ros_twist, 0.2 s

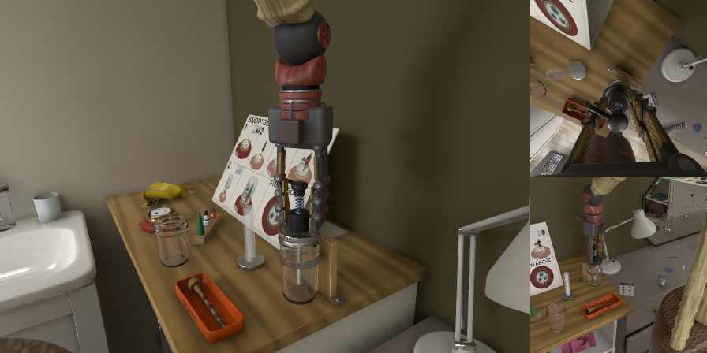R 495 233 159, -1 0 -100, 60 -80 -1, 45. Camera 213 -225 382, 42 87 -28, 90 -44 -3

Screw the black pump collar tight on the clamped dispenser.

twist: {linear: {x: -0.005, y: -0.001, z: 0.002}, angular: {x: 0.00, y: 0.00, z: 0.47}}
gripper: {position: 0.045}
